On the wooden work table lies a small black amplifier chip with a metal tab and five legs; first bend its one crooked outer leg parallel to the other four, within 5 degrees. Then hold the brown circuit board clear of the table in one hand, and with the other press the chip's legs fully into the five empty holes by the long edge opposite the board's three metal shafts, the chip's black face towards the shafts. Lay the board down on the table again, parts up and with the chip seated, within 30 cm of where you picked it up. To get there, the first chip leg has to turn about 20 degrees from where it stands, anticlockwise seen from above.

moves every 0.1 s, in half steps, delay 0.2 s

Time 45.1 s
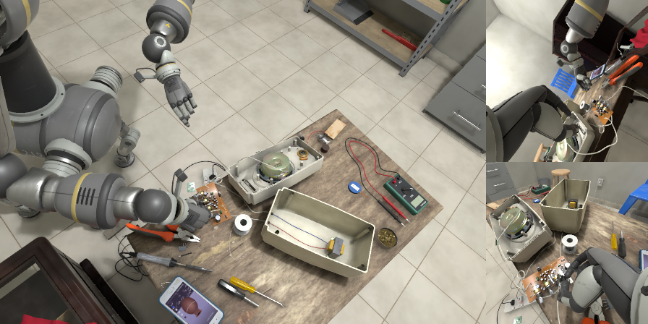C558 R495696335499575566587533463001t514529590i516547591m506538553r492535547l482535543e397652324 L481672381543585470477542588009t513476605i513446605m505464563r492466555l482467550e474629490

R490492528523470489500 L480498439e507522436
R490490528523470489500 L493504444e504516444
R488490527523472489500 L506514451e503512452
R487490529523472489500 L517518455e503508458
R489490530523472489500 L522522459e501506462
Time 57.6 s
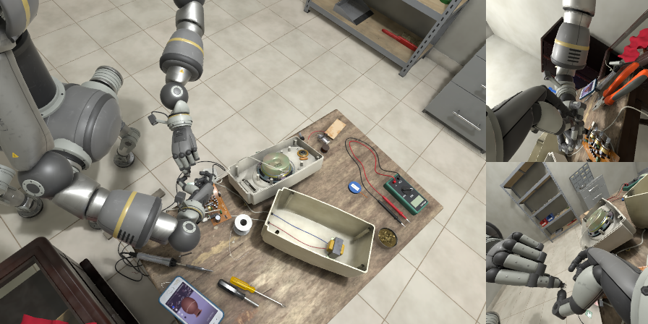C558 R488693354452529583588519544023t513514590i514563591m506537562r491533555l482534549e419651326 L486686353533584457500546589000t513465604i514453605m505462552r491464547l482465543e478633466

R494500500
R492500499
R494500500
hold
hold
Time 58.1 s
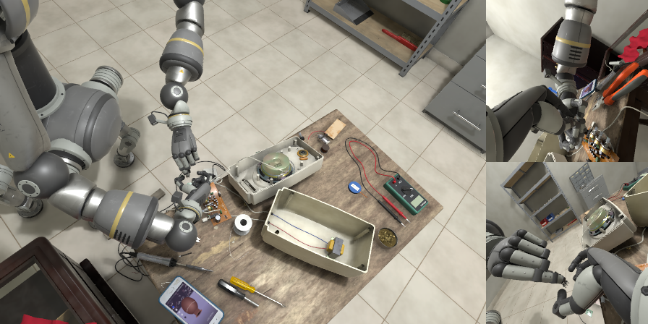C558 R487692354452529583588519544022t513515591i514563591m506537562r491533555l482534549e417652326 L486686353533584457500546589000t513465604i514453605m505462552r491464547l482465543e478633466

R504500501502498501500
R508500501501496503500
R509500499
R504500500
R502502501
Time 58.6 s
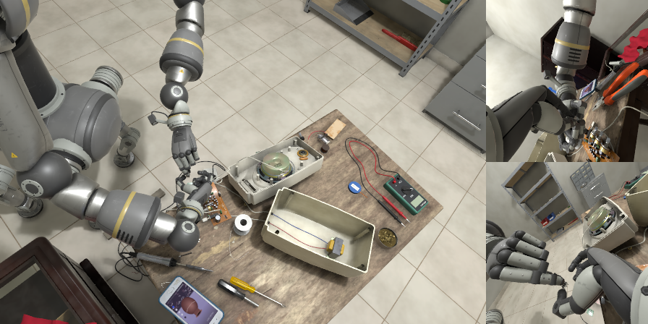C558 R488692354450528582587520546022t513515591i514563591m506537562r491533555l482534549e419651326 L486686353533584457500546589000t513465604i514453605m505462552r491464547l482465543e478633466

R503502499
R504502500
hold
hold
hold
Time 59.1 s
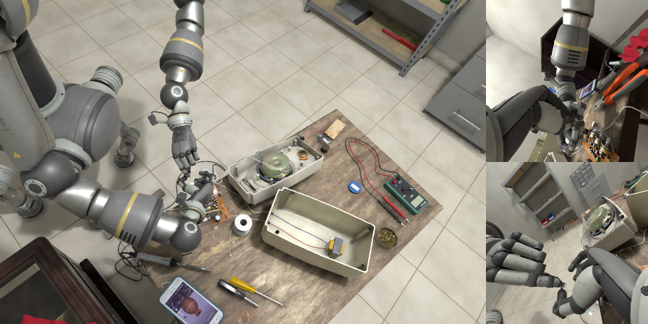C558 R489693354450528582587520546022t513515591i514563591m506537562r491533555l482534549e420651326 L486686353533584457500546589000t513465604i514453605m505462552r491464547l482465543e478633466

R498498499
R496498500
R494498500
R494500500
R492500499
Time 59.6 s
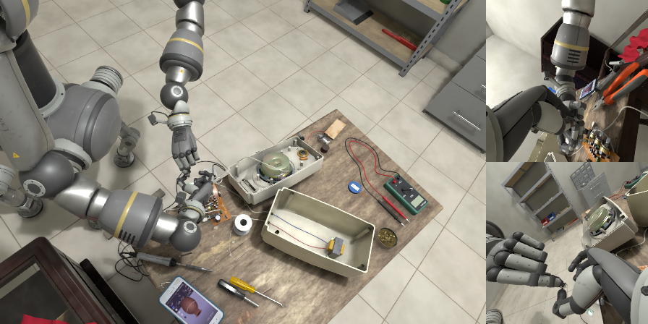C558 R488692354450528582587520546022t513515591i514563591m506537562r491533555l482534549e419651326 L486686353533584457500546589000t513465604i514453605m505462552r491464547l482465543e478633466

R491500501
R494498500
hold
R500500500
hold
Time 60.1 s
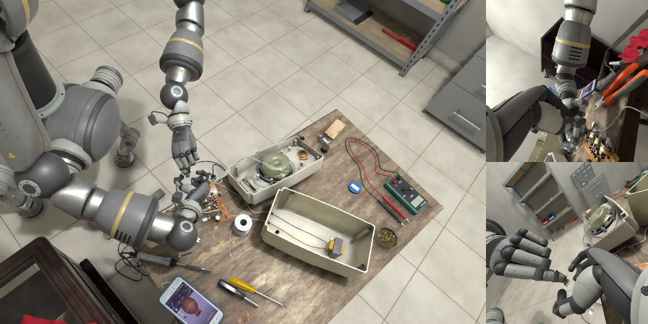C558 R486692354450528582587520546022t513515591i514563591m506537562r491533555l482534549e417651326 L486686353533584457500546589000t513465604i514453605m505462552r491464547l482465543e478633466

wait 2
R503500499
R506500500
R506502500
R506502500
R506500500
R504500500
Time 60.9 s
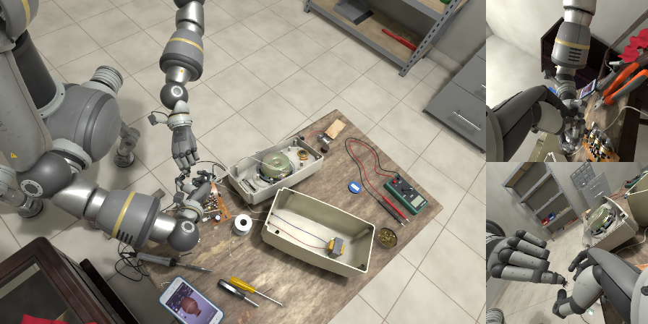C558 R487693354450528582587520546022t513515591i514563591m506537562r491533555l482534549e419651326 L486686353533584457500546589000t513465604i514453605m505462552r491464547l482465543e478633466

R503502499
R504502500
hold
R504500500
hold
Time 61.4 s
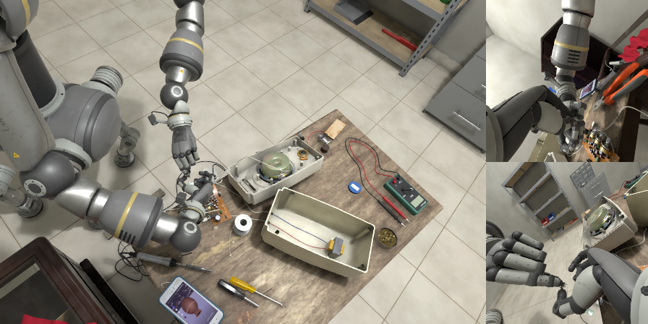C558 R489693354450528582587520546022t513515591i514563591m506537562r491533555l482534549e420651326 L486686353533584457500546589000t513465604i514453605m505462552r491464547l482465543e478633466

hold
R497500501
R494498500
R494498500
R494498500
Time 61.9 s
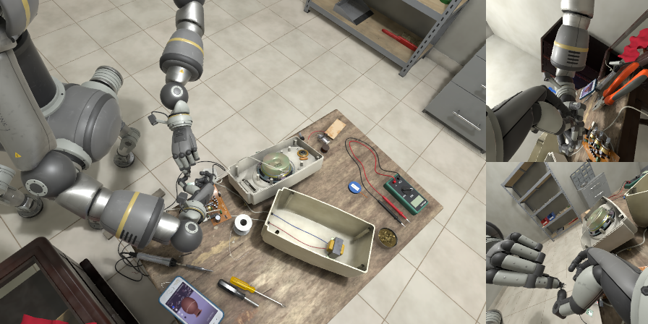C558 R489693354450528582587520546022t513515591i514563591m506537562r491533555l482534549e420651326 L486686353533584457500546589000t513465604i514453605m505462552r491464547l482465543e478633466

R491500501
R489500500
hold
R498498499
hold
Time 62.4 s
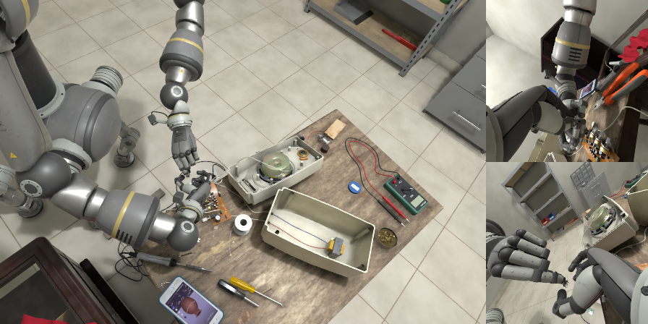C558 R486693354450528582587520546022t513515591i514563591m506537562r491533555l482534549e418651326 L486686353533584457500546589000t513465604i514453605m505462552r491464547l482465543e478633466

hold
hold
R501500481500502500500t500497500i500504500 Lt502491497
R503500465498504499500t499493501i499507501 L501498503t501492497i501509496
R504500465492512499500t499490505i499510505 L501496520t501493497i501508497
R505502476487522501500t499489508i499510508 L502492541
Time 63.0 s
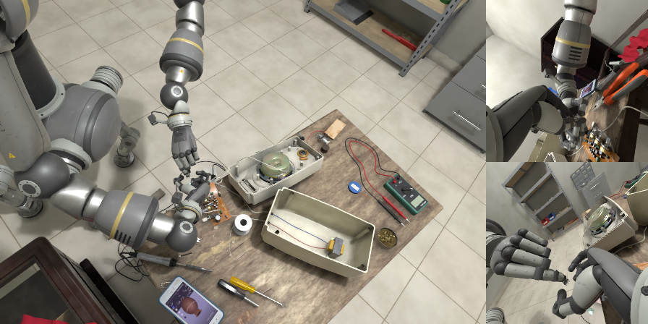C558 R486692352451529582587520545025t513514591i514565591m506537562r491533555l482534549e418651324 L486686353533584457500546589000t513465604i514453605m505462552r491464547l482465543e478632466

R503504486482528502500t500489511i500510511 L502486565t501493498i501507498e504482563
R505504493480532501500t502489509i500507509 L503484582i501506498e500476579
R505504498480532501500t501493505i501506504 L504484591m500500501
R503504497480532501500t499497501i500503501 L506482592
R503504497480532501500 L504482591
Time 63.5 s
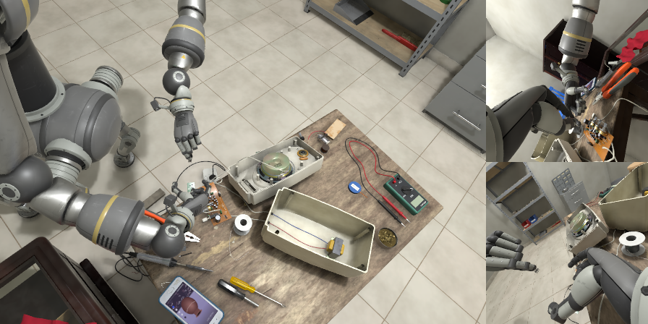C558 R488694347470541586595525521051t514496604i512582605m506537562r491533555l482534549e405652323 L487683369533584457500546589000t513466604i514453605m505462552r491464547l482465543e478628484

R504504500480532501500 L504482591t501494498r500500501
R507504498480532501500 L504482591
R505506498480532501500 L505482589l500501501
R505506498480530501500 L504486576
R504504500480530501500 L503488561
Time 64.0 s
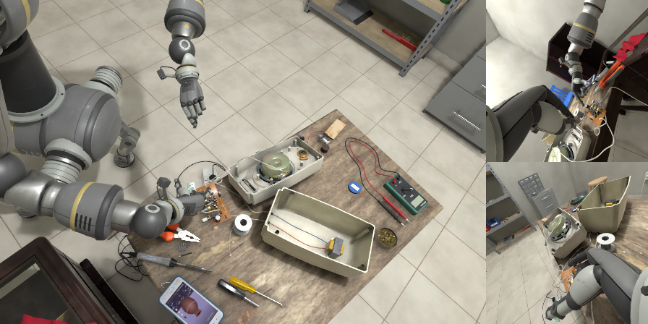C558 R491695346495557582595527487053t512495604i512585605m506537562r491533555l482534549e393652326 L488678394533584457500546589000t513466604i514453605m505462553r491464548l482465543e469620507

R506504500482532502500 L503494544
R504506500480532501500 L502494529
R505506498480532501500
R507504498480532501500
R506504500480532503500 L500502500
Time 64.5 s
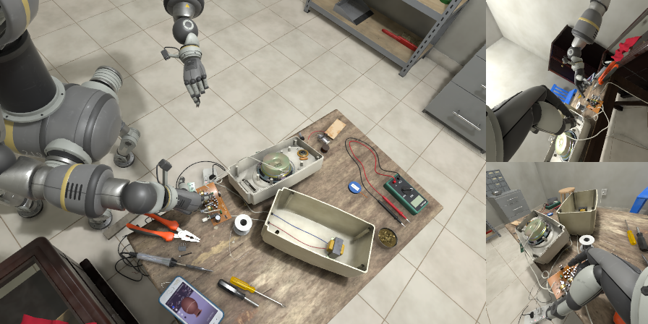C558 R493697345517571569586523455053t512495604i512585605m506537562r491533555l482534549e386655336 L489675407534584457500546589000t513466604i514453605m505462553r491464548l481466544e463616516

R504506500480532503500e496512556
R506506500480532503500e496506539 L500500500
R506506500478530501500e500506534
R508506501478530501500e505506538
R506506500480530501500e509506538
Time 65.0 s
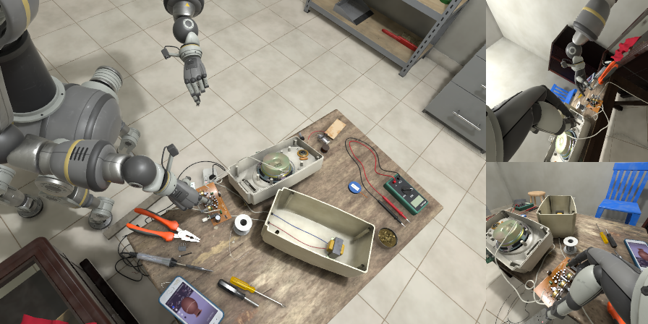C558 R495698344533582547568514428053t512495604i512585605m506537562r491533555l482534549e385658350 L489675407533584457500546589000t513466604i514453605m505462553r491464548l481466544e463616516

R506504500482528502500e512504530
R504504501487522501500e511504521
R504502500489516500500e508502512
R503504499493510502500
hold
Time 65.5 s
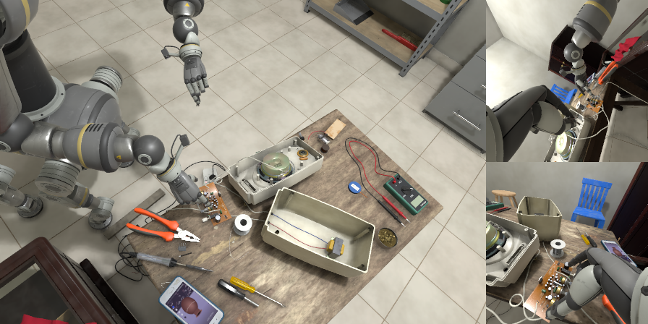C558 R497700344541588523547501412053t512495604i512585605m506537562r491533555l482534549e388659357 L489676407533584457500546589000t513466604i514453605m505462553r491464548l481466544e462616516

hold
R500500500
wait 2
Rt501499500i501501500m499500504
Rt501498500i504502500m499503519
Rt500496500i506503500m499521536
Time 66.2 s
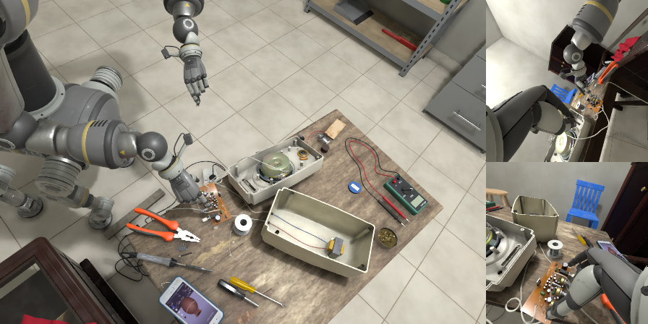C558 R497700344541589521546500411054t513494604i513585605m505536565r491533555l482534549e388659358 L489676407533584457500546589000t513466604i514453605m505462553r491464548l481466544e462616516

Rt500496499i506503499m500541536
Rm501548521
Rm501531506
Rm501516500
hold
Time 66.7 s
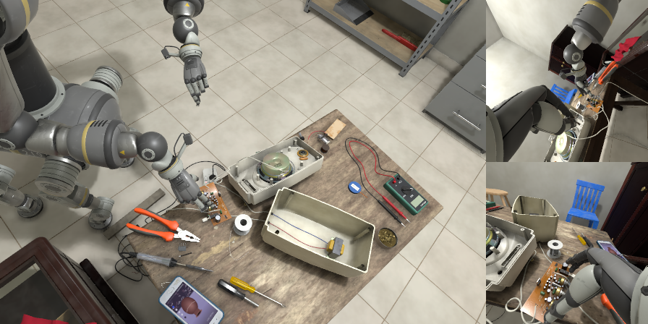C558 R497700344541589521546500411081t513490603i519586605m505584605r491533555l482534549e388659358 L489676407533584457500546589000t513466604i514453605m505462553r491464548l481466544e462616516

R500502500t500501501i501500500m500497500l501499501e498500493
R500508500t500504501i500499500e500500487
R500516500t500503501m500499500e500500483
R503524499t500509502i500499500m500497500r500501500e503498475
R503532499t500501500i500504499m500499500e505498470
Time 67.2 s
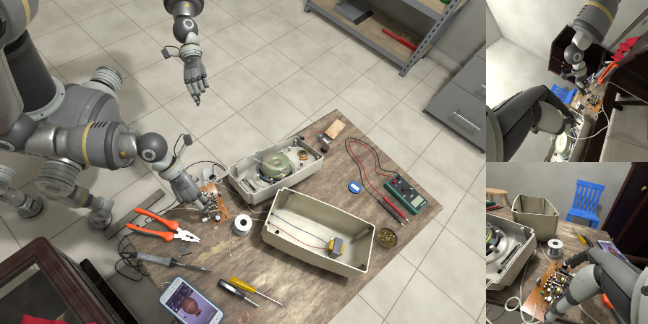C558 R497702344541589521546500411079t513492604i519582607m505585605r491533555l482533550e388659356 L489676407533584457500546589000t513466604i514453605m505462553r491464548l481466544e463616516

R503534499t500502501i500504499m500498500e506498468
R500534500t500498499m500501500e507498469 Lt500494498i501506498m500500501
R500526500t500499500e507496475
R498520499e504498482
R501514498e503500491
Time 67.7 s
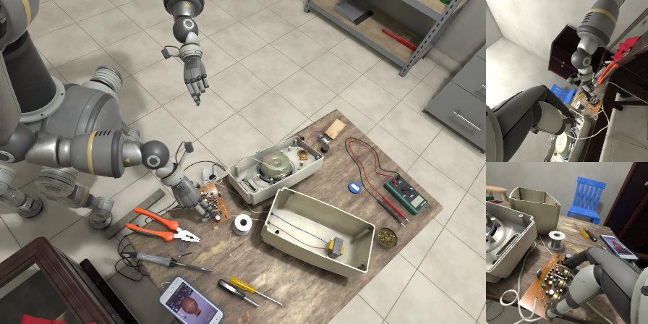C558 R497711344541588521546500411077t513495605i519584606m505584605r492534555l482533550e390659348 L489675407534584457500546589000t513466604i514453605m505462554r491464548l481466544e463616516

R501510498e503500499
Re502500501
hold
hold
Rt500502500m500496501
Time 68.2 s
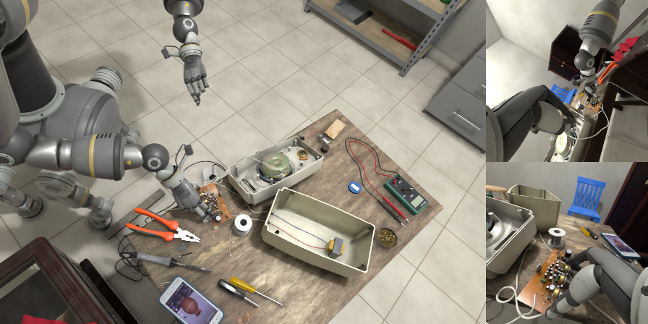C558 R497712343542588521546500411078t513494605i519585606m506584605r492534555l482533550e391659347 L489676407533584457500546589000t513466604i514453605m505462554r491464548l481466544e463616516

Rt500504500i501498500m500494501
Rm499495500
Rt500503499i500498499m499495500
Rt500503499i500497499m499495500
Rt500504500i500497500m500495500
Rt500506500i500495500m500495500
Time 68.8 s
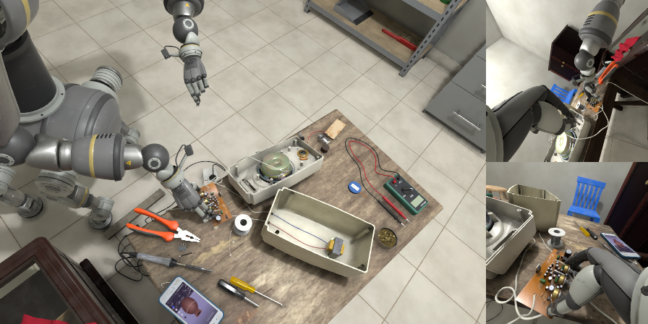C558 R497712343542589521546500411070t513499604i520582605m506581605r492534555l482533550e391659347 L489676407533584457500546589000t513466604i514453605m505462554r491464548l481466544e463616516

Rt500506500i500495500m500495500
Rt500501500i499500500m499494500
Ri500501500
hold
hold
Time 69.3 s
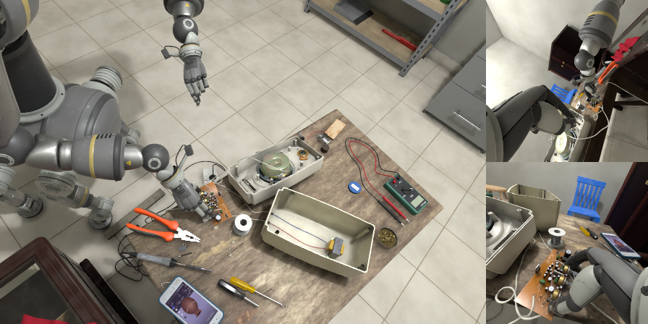C558 R497712343541589521546500411065t513502604i520580605m506579605r492534555l482533550e391659347 L489676407533584457500546589000t513466604i514453605m505462554r491464548l481466544e463616516

Rm500494500
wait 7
Rt500503500i500498500m499499500
Rt500515500i499493501m499493500r500500499l500500499
Rt501526498i499487501m499487499r500500497l500500498
Rt502534495i499483500m499483498
Rl501500498
Rm500483498r500500498l501501498
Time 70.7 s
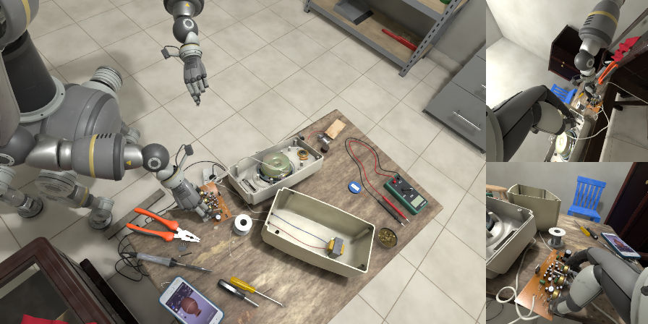C558 R497712343541589521546500411062t513504604i520578606m505578605r492534553l482533549e391659347 L489676407533584457500546589000t513466604i514453605m505462554r491464548l481466544e463616516

Rt503533494i499482499m500483498r500500498
Rr500500498l500500498
Rt503534494r500500498l500500498
R502498501
R502490501m500482498r500501498l500500498
R500474500
R496456499
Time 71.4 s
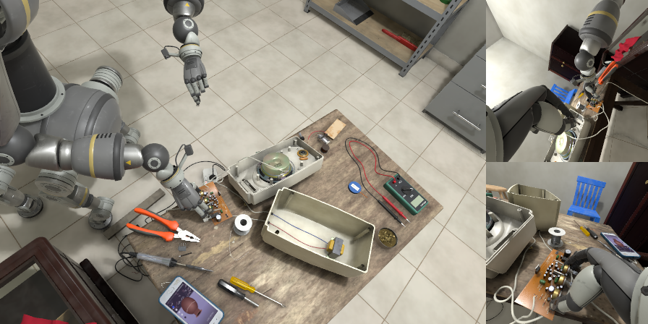C558 R497712344541589521546500411060t512505605i521577605m505576605r492534549l482534545e391659347 L489676407533584457500546589000t513466604i514453605m505462554r491464548l481466544e463616516

R491444501500498500500
R488440504500494500500r500501499l500501500e483492477
R486446503497488503500e485488465
R487460506494480504500e488486457
R488474508494472504500 L501500492501504498500
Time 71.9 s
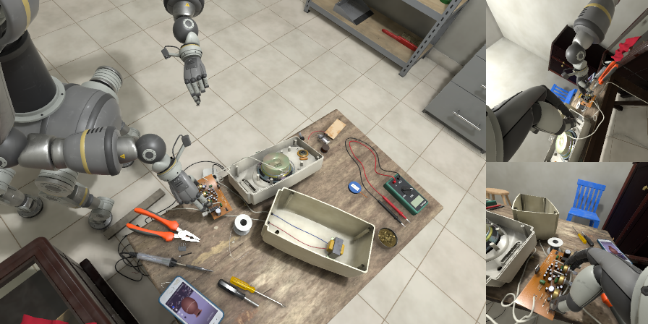C558 R495699344540589522548500413059t512505605i521577605m506576605r492535548l482534543e387657342 L489676407533584457500546589000t513466604i514453605m505462554r491464548l481466544e463616516

R488484508493468506500 L501502479503510499500
R489486507493466506500 L502500460505516498500
R488486508493466506500 L503500441508524496500
R490486509493466506500 L504500433510528497500
R491486507492468505500 L504500431510528497500
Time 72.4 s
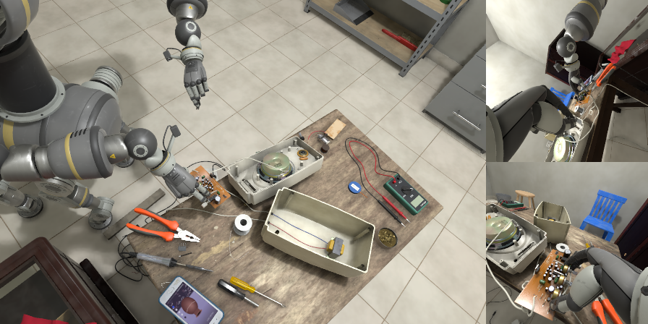C558 R492693346529592526571498429059t512505605i521577605m506576605r492536548l482534543e386652328 L489676400531584456509544589000t513466604i514453605m505462554r491464548l481466544e473614508

R491488507493468506500 L504500437510526497500
R490488509493466506500 L503500446508522496500
R491488507493468506500 L502500460505516498500
R491488507494474504500e516472457 L501500475504512500500
R493490506497482503500 L501498485503506499500
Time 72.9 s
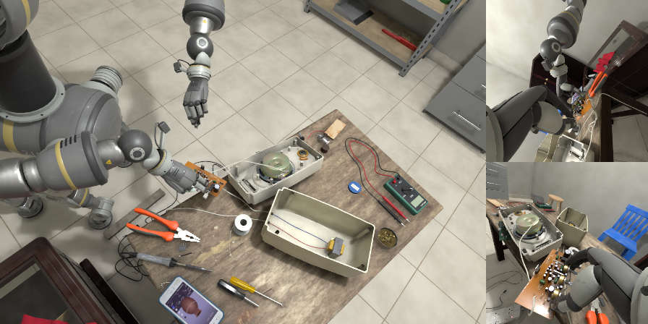C558 R489690349515595527589499455059t512505605i521577605m506576605r492536548l482534543e388644314 L490676384523587456531536588000t513466604i514453605m505462554r491464548l481466544e489606489

R497494503497488503500
R499498502499492502500
hold
L501500498
hold
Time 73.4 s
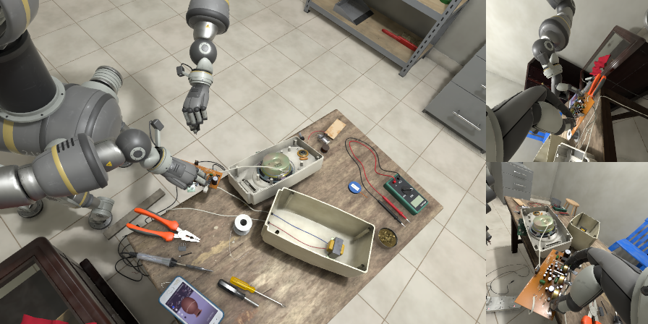C558 R487688350509596526594500467059t512505605i521577605m506576605r492536548l482534543e391641309 L490676381522587457535534587000t513466604i514453605m505462554r491464548l481466544e490604486

hold
hold
L506506483502498501500
L515514465504496500500
L525524445509494499500
L529530434510492497500
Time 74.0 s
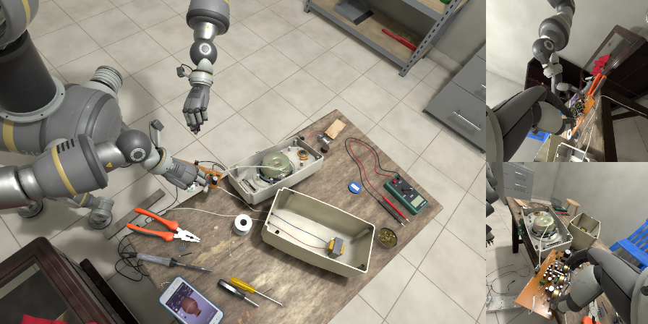C558 R487688350509596526594500467059t512505605i521577605m506576605r492536548l482534543e391641309 L491677378522588458534534588000t513466604i514453605m505462554r491464548l481466544e492604481

L527532433509492499500t502493497
L524530443509492499500t502491497i501507498m500500499
L517526459i501508497r500500499l501499499
L510520474t501491497
L505514487i502509497
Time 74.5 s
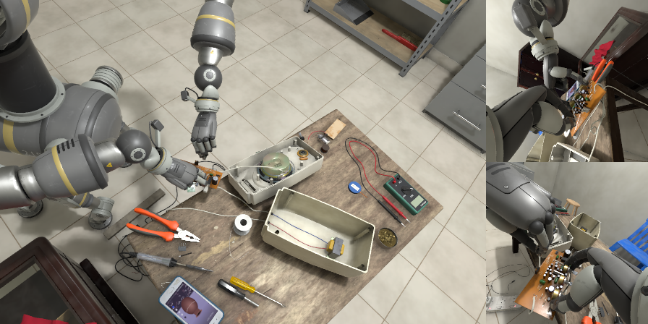C558 R487688350509596526594500467059t512505605i521577605m506576605r492536548l482534543e391641309 L498685362526591466528526592000t513465604i514453605m505462554r491464548l481466544e495606461

L504508495
L501504498
L500502500
hold
hold
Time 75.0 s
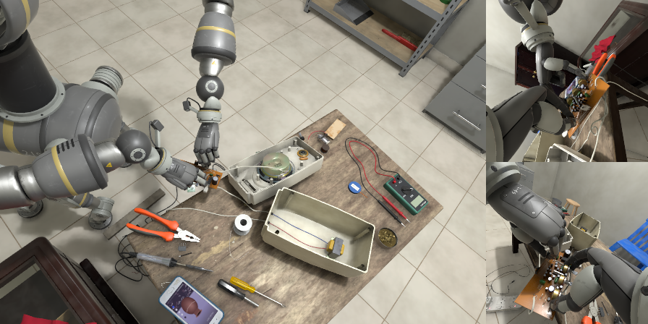C558 R487688350509596526594500467059t512505605i521577605m506576605r492536548l482534543e391641309 L499687360526591467528526592000t513466604i515453605m505462553r491464547l482465543e494608459

hold
L504502501501500503500
L506504502503500503500
L504504500
L501504498
hold
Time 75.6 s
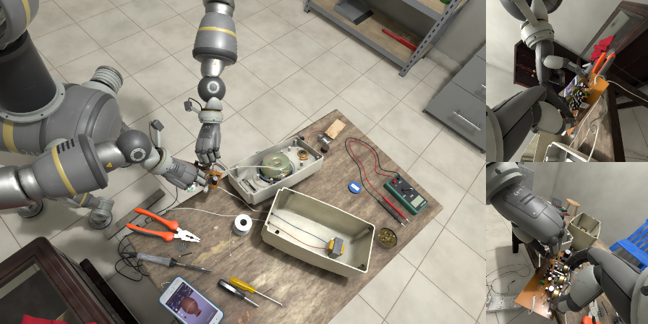C558 R487688350509596526594500467059t512505605i521577605m506576605r492536548l482534543e391641309 L500688360525591468528525593000t513466604i515453605m505462553r491464547l482465543e494607458

L498502499
hold
L497500501
hold
hold
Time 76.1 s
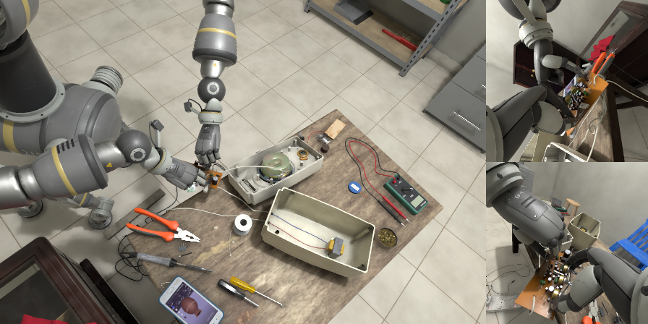C558 R487688350509596526594500467059t512505605i521577605m506576605r492536548l482534543e391641309 L500689360525591468528525593000t513466604i515453605m505462553r491464547l482465543e494608458

L498500499
hold
hold
L500502500
hold
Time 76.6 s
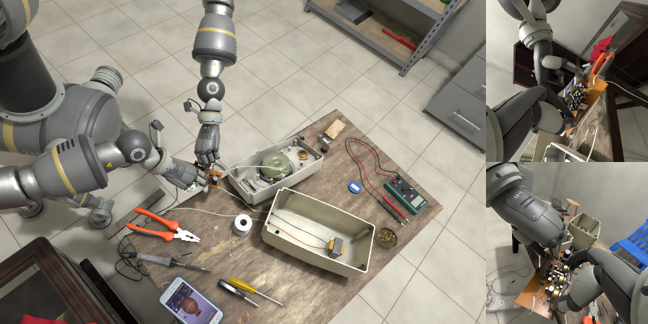C558 R487688350509596526594500467059t512505605i521577605m506576605r492536548l482534543e391641309 L499689360525591468528525593000t513466604i515453605m505462553r491464547l482465543e494608458

L502502501
hold
hold
L500500500
hold
